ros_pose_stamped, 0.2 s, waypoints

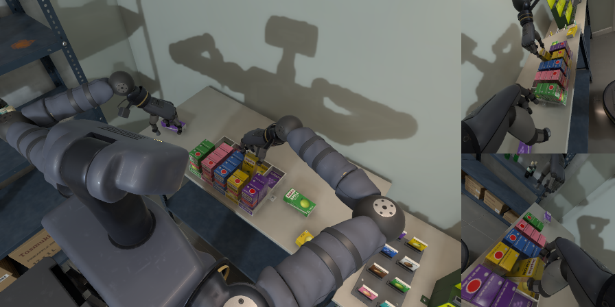R 496 62 142, 0 0 -100, 0 100 0, 27, tips 15 17 124, 15 75 125, 7 45 64, -10 41 58, -22 41 52. L 380 337 180, 0 0 -100, -67 74 0, 37, tips 15 -11 124, 15 -83 125, 6 -43 74, -10 -40 66, -22 -39 59. Camera -4 -269 877, 49 42 -77, 64 -77 -1
right_pose: {position: {x: 0.4957, y: 0.0623, z: 0.1417}, orientation: {x: 0.000, y: 1.000, z: 0.001, w: 0.002}}
right_gripper: {position: 0.0273}
right_thumb: {thumb_x: 0.0151, thumb_y: 0.0173, thumb_z: 0.1242}
right_index: {index_x: 0.0153, index_y: 0.0747, index_z: 0.1254}
right_middle: {middle_x: 0.0067, middle_y: 0.0446, middle_z: 0.0643}
right_ring: {ring_x: -0.0103, ring_y: 0.0414, ring_z: 0.0580}
right_little: {little_x: -0.0217, little_y: 0.0415, little_z: 0.0522}
left_pose: {position: {x: 0.3803, y: 0.3375, z: 0.1798}, orientation: {x: -0.359, y: 0.933, z: -0.001, w: 0.000}}
left_gripper: {position: 0.0367}
left_thumb: {thumb_x: 0.0152, thumb_y: -0.0112, thumb_z: 0.1243}
left_index: {index_x: 0.0148, index_y: -0.0825, index_z: 0.1254}
left_middle: {middle_x: 0.0065, middle_y: -0.0433, middle_z: 0.0739}
left_ring: {ring_x: -0.0101, ring_y: -0.0404, ring_z: 0.0657}
left_little: {little_x: -0.0216, little_y: -0.0391, little_z: 0.0591}

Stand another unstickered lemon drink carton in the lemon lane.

right_pose: {position: {x: 0.4980, y: 0.0623, z: 0.1339}, orientation: {x: 0.000, y: 1.000, z: 0.000, w: 0.002}}
right_gripper: {position: 0.0119}
right_thumb: {thumb_x: 0.0157, thumb_y: 0.0245, thumb_z: 0.1233}
right_index: {index_x: 0.0157, index_y: 0.0680, index_z: 0.1245}
right_middle: {middle_x: 0.0067, middle_y: 0.0447, middle_z: 0.0644}
right_ring: {ring_x: -0.0105, ring_y: 0.0416, ring_z: 0.0579}
right_little: {little_x: -0.0211, little_y: 0.0410, little_z: 0.0524}
left_pose: {position: {x: 0.3803, y: 0.3372, z: 0.1799}, orientation: {x: -0.358, y: 0.934, z: -0.001, w: 0.000}}
left_gripper: {position: 0.0369}
left_thumb: {thumb_x: 0.0153, thumb_y: -0.0110, thumb_z: 0.1243}
left_index: {index_x: 0.0149, index_y: -0.0827, index_z: 0.1254}
left_middle: {middle_x: 0.0065, middle_y: -0.0440, middle_z: 0.0734}
left_ring: {ring_x: -0.0102, ring_y: -0.0410, ring_z: 0.0652}
left_little: {little_x: -0.0213, little_y: -0.0392, little_z: 0.0585}
